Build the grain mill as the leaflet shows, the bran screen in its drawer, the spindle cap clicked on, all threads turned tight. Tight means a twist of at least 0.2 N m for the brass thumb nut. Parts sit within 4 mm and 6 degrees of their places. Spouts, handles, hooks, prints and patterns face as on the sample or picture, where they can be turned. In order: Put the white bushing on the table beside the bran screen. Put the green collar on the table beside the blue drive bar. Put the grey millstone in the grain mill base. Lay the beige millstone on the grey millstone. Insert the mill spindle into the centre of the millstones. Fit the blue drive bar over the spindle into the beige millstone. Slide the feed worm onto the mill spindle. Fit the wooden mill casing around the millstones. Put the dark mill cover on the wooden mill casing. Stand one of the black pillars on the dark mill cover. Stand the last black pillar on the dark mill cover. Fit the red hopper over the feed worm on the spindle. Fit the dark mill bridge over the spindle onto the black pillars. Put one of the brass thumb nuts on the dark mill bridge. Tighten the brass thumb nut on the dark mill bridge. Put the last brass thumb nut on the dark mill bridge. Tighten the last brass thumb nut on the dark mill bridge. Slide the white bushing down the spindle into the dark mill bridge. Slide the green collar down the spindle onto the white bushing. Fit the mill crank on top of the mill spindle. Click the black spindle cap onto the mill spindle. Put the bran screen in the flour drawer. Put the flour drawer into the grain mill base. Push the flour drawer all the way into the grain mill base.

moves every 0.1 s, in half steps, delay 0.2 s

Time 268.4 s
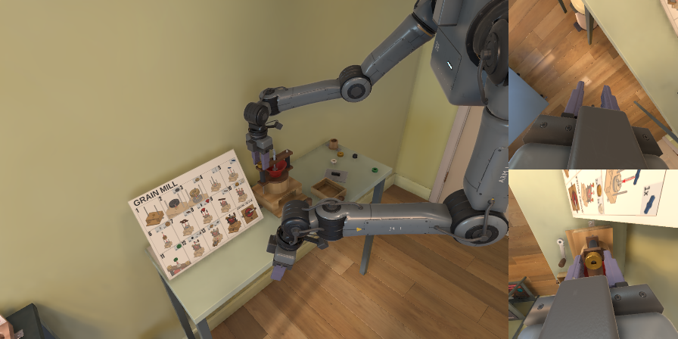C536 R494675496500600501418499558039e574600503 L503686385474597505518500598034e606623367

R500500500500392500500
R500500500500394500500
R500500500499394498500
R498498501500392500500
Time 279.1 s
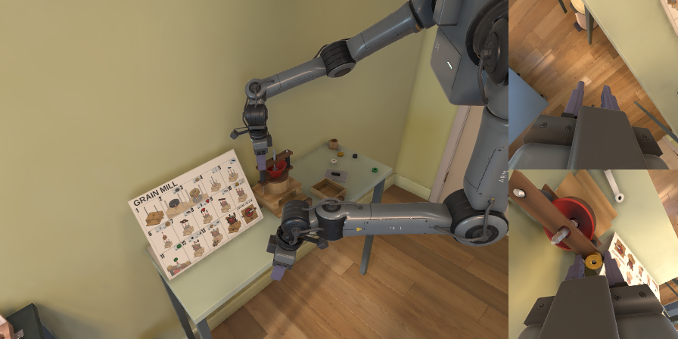C536 R494675496500600500527500404039e563584511 L503686385474597505518500598034e606623367

R500500500498490501500
hold
hold
hold
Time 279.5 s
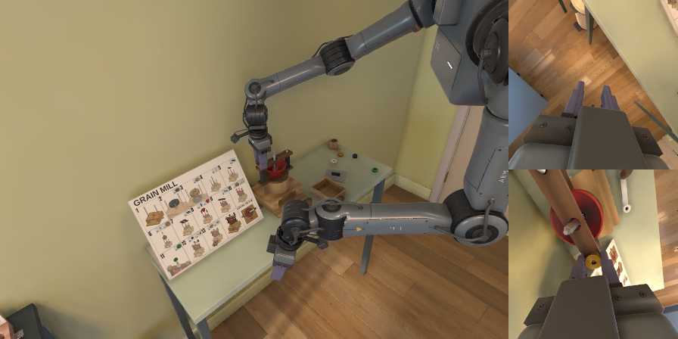C536 R494675496500600500542500409029e563583511 L503686385474597505518500598034e606623367

hold
R500500500500524500500e505510497
R500500500500554500500
R500500500500580500500
R500500500500598500500
R500500500500606500500
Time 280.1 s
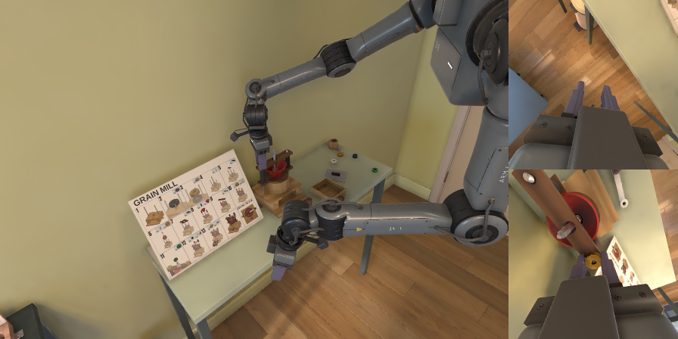C536 R494675496500600500515500401029e564586511 L503686385474597505518500598034e606623367

R500500500500608500500
R500500500498610501500
R500500500498606501500
R500500500500482500500
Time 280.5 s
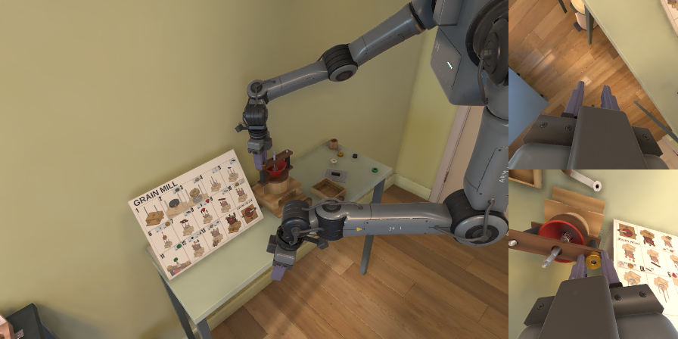C536 R494675496500600500440501420029e566589509 L503686385474597505518500598034e606623367

hold
hold
hold
hold
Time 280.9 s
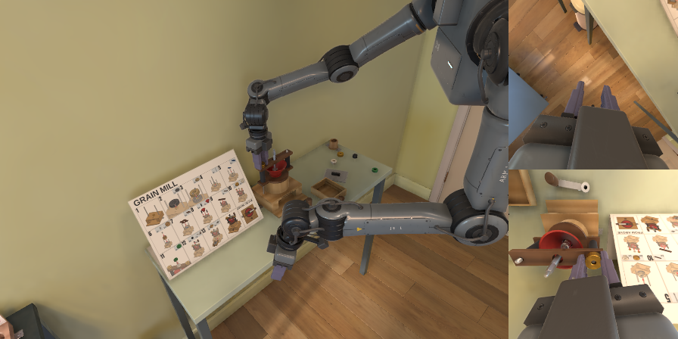C536 R495675496500600500437500422029e566588510 L503686385474597505518500598034e606623367

R500500500502516499500
R500500500502532499500
R500500500500526500500
hold
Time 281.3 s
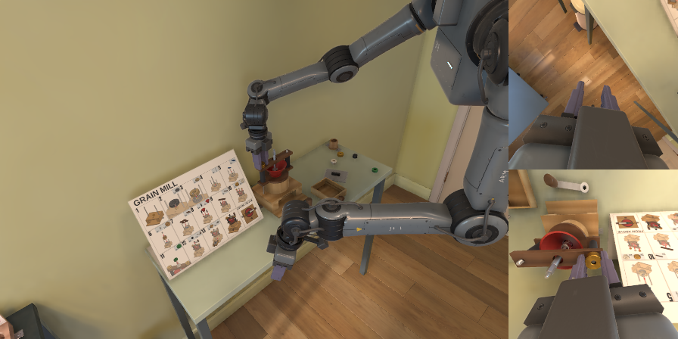C536 R495675496501600500429501429029e566589509 L503686385474597505518500598034e606623367

R498500501500506500500
hold
R498500501500504500515
hold
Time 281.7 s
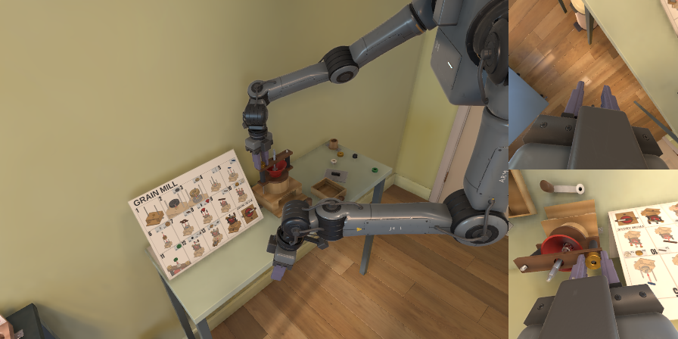C536 R495675496501600500427501432028e566589509 L503686385474597505518500598034e606623367

hold
hold
hold
hold
hold
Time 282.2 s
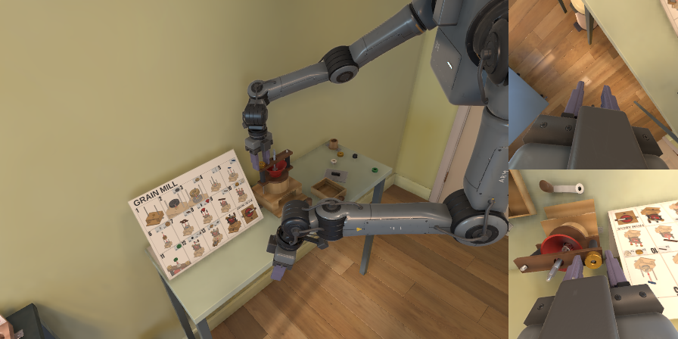C536 R494675496501600500426501433043e566589509 L503686385474597505518500598034e606623367

hold
R500500500500518500500
R500500500501538502500
R502500499501564502500
R503502501500586500500
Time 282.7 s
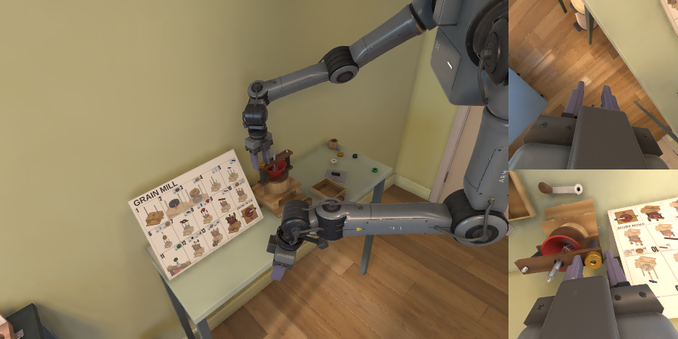C536 R494675496501600500419501441043e567590509 L503686385474597505518500598034e606623367

R500500500500594500500e515524485
R499500498500594500500
R500500500500594500500
R500500500500596500500
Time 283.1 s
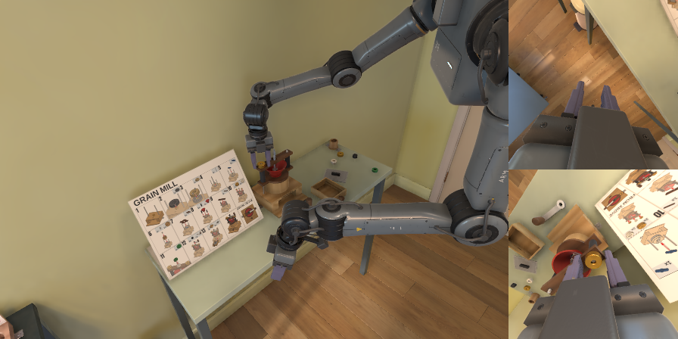C536 R494675496500600500400500501043e570595507 L503686385474597505518500598034e606623367

R500500500502596499500
R500502500502590499500
R500500500501572502500
R502500499501548502500
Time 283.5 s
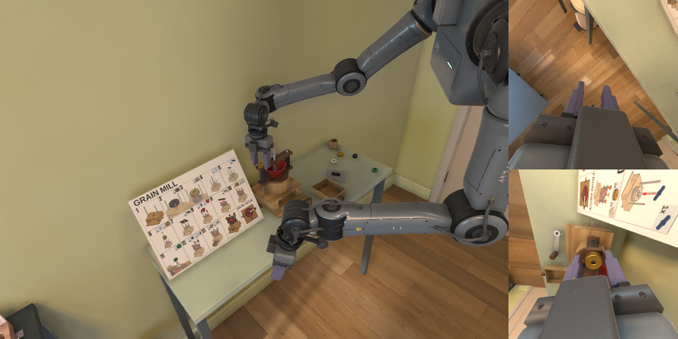C536 R494675496501600500426500568043e574599503 L503686385474597505518500598034e606623367

R500500500500524500500
R498500501
hold
hold
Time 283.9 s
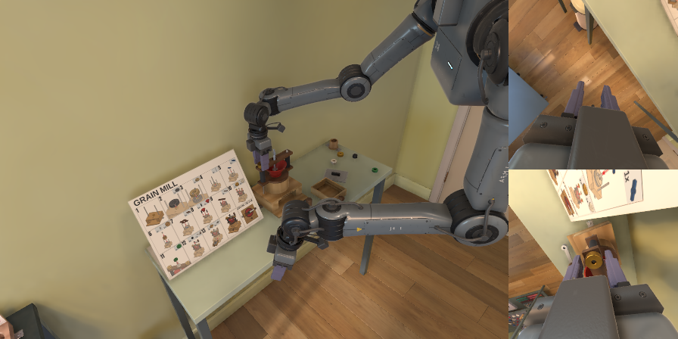C536 R494675496501600500451500587043e576602501 L503686385474597505518500598034e606623367

R514494506
R529486512
R546486509500504500500
R558490494501510502506
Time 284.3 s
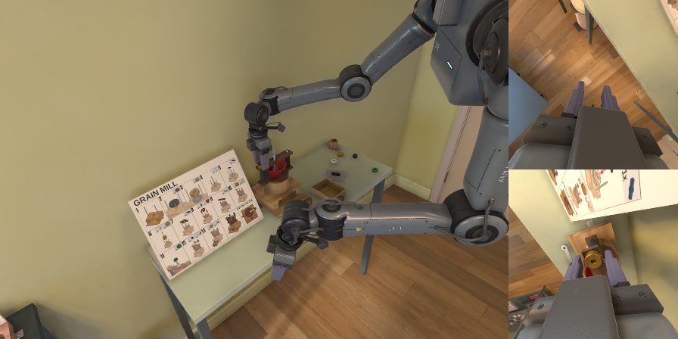C536 R497674497500600500451500587043e579604501 L503686385474597505518500598034e606623367

R568500466503520501500
R574510444503528501500
R577518445503532501500
R579522462501536502500
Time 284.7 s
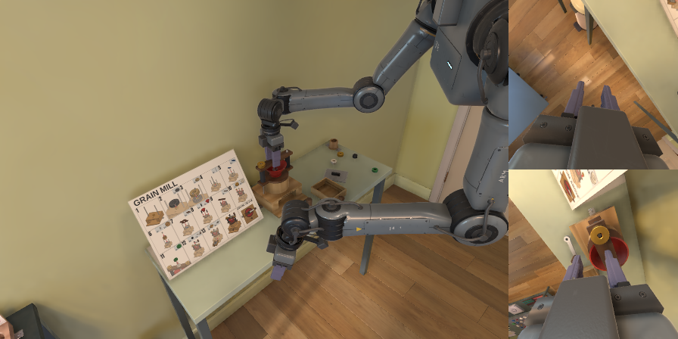C536 R510673493499600501461498592043e594615491 L503686385475597505518500598034e606623367

R573530502501538502500
R565538538501538502500
R556540567500536500500
R552542581498534501500
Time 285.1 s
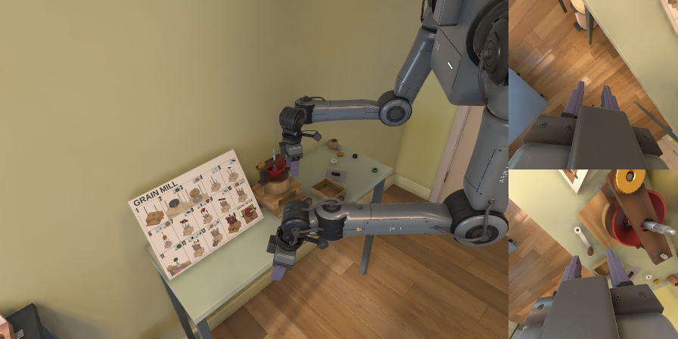C536 R527679489498600503488497599049e612621489 L503686385475597505518500598034e606623367

R549542587498532501500
R550542589498532501500
R549542587498534501500
R551542586501534502500
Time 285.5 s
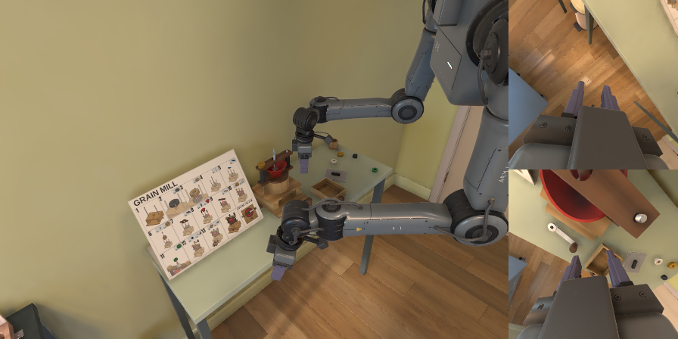C536 R538688507498600502514498599049e623622497 L503686385475597505518500598034e606623367

R552542588501534502500
R554538589500534500500
R558534587500534500500
R561530583498534501500
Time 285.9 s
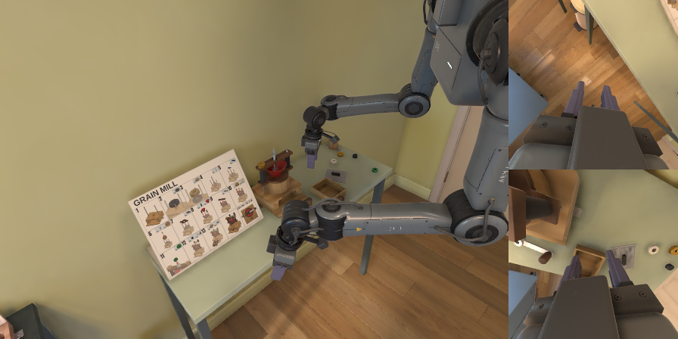C536 R550697527498600502540498592049e631621504 L503686385475597505518500598034e606623367

R567528582498536501500
R569524581500536500500e527492520
R569522581500536500500
R569522583499536498500
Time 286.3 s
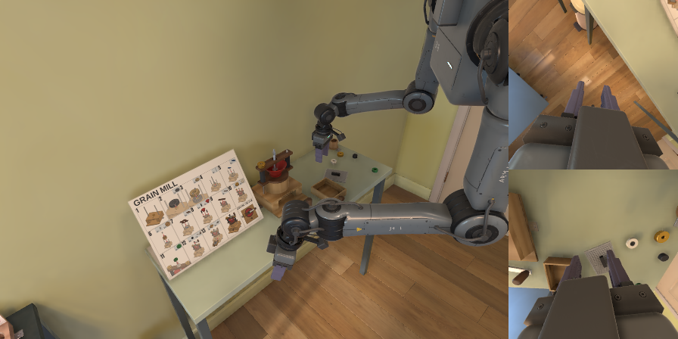C536 R564704545498600502563500578049e637620508 L503686385474597505518500598034e606623367

R570522580499536498500
R568520580500534500500
R562520573500532500500
R551520561500526500500
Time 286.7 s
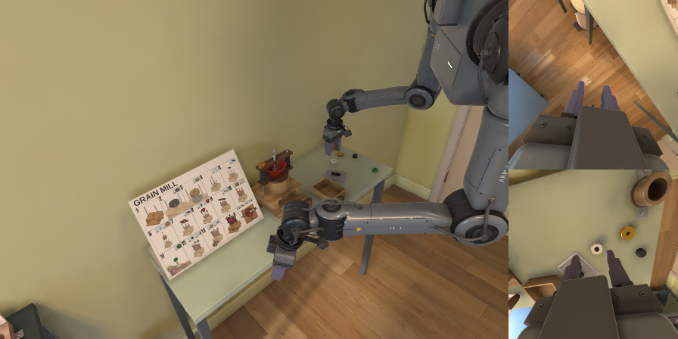C536 R579709564499600501582500557049e640618513 L503686385474597505518500598034e606623367

R532522539500516500500
R517524518500508500500
R506514506
hold
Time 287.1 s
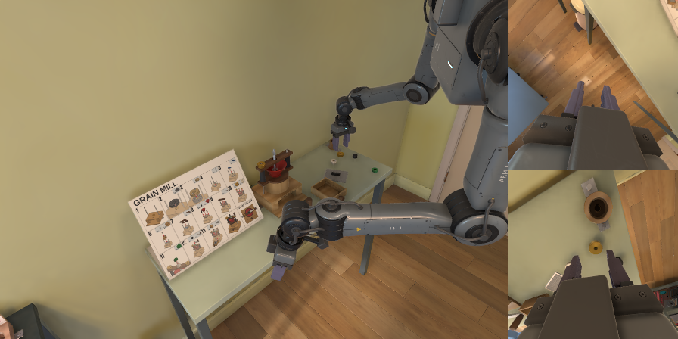C536 R589714575499600500590500543049e639617518 L503686385474597505518500598034e606623367

R499500498
hold
hold
hold
